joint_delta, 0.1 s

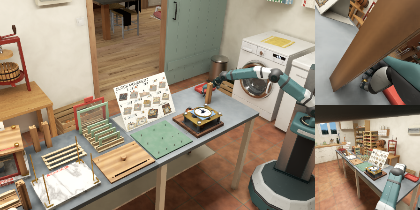R joints 86 54 58 31 2, 124 -751 16, 2 0 -100, 4 -100 0, 9, tips 15 34 124, 21 57 126, 4 58 126. Torso joints 471. Base. Camera 2038 14 1186, -72 -46 -53, -55 83 3

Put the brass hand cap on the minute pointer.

R501496501502499491t500505499i500497499m500498499 B500500500
